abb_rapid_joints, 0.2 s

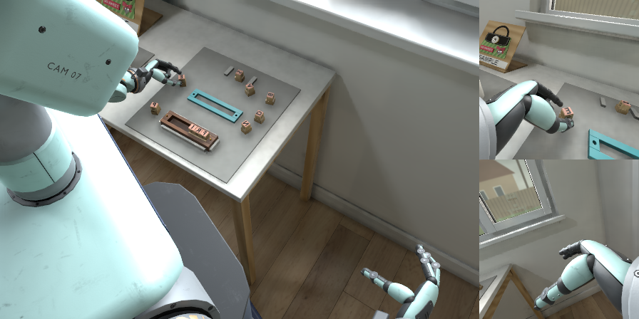R joints -10 55 -16 124 60 -16 63, 388 -210 164, 24 87 -43, 97 -24 6, 81, tips 13 -10 103, 18 89 104, 3 90 105. L joints -27 41 7 95 10 -9 109, 340 521 30, 73 -37 -57, -45 -89 0, 18, tips 13 -18 105, 13 -60 106, 6 -37 62. Torso joints 289. Base. Camera 85 -278 832, 26 49 -84, 84 -55 -6
T_ROB_R: MoveAbsJ [-10.0,54.7,-15.6,123.7,60.3,-16.5,63.5], vmax, fine, tool0;
T_ROB_R: g_MoveTo 80.6;
T_ROB_R: Set_thumb [12.6,-10.3,103.3];
T_ROB_R: Set_index [17.8,89.0,104.3];
T_ROB_R: Set_middle [3.4,89.6,105.3];
T_ROB_L: MoveAbsJ [-27.1,41.4,7.2,95.4,10.3,-8.6,108.7], vmax, fine, tool0;
T_ROB_L: g_MoveTo 17.7;
T_ROB_L: Set_thumb [12.9,-18.3,104.8];
T_ROB_L: Set_index [12.5,-60.4,105.9];
T_ROB_L: Set_middle [5.6,-36.9,62.1];
Set_torso [288.6];
Set_base [0.0,0.0,0.0];

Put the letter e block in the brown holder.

T_ROB_L: MoveAbsJ [-26.1,40.9,6.8,95.1,10.1,-9.3,108.5], vmax, fine, tool0;
T_ROB_L: g_MoveTo 17.1;
T_ROB_L: Set_thumb [13.2,-17.6,104.7];
T_ROB_L: Set_index [12.4,-60.2,105.9];
T_ROB_L: Set_middle [5.6,-36.9,62.2];
